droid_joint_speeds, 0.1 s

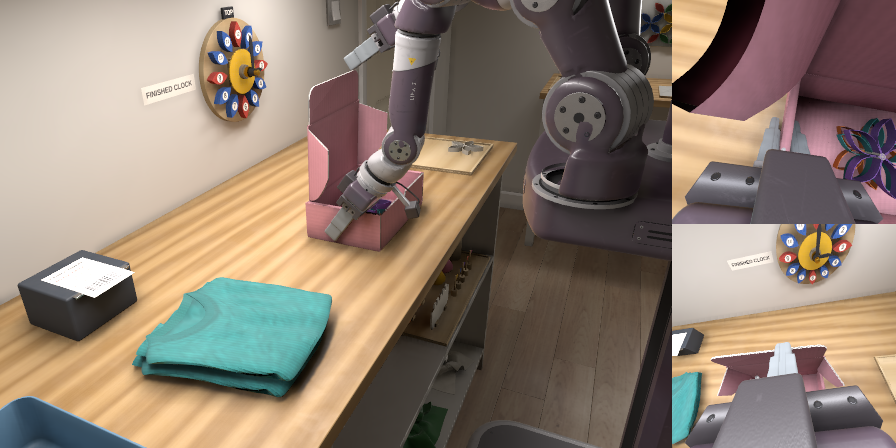R joints -26 8 3 126 62 -21 -46, 508 -50 318, 82 5 -57, 5 -100 -1, 0. L joints -18 26 45 101 28 -28 -12, 477 107 29, 57 5 -82, 0 -100 -6, 15. Torso joints 732. Base. Camera 46 940 492, 41 -80 -43, -89 -45 -3

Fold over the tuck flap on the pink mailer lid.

[0.14, 0.54, -0.01, -0.53, 0.01, 0.04, -0.08, 1.00, 0.00, 0.00, 0.00, 0.00, 0.00, 0.00, 0.00, 0.86, 0.000, 0.000, 0.000, 0.00]
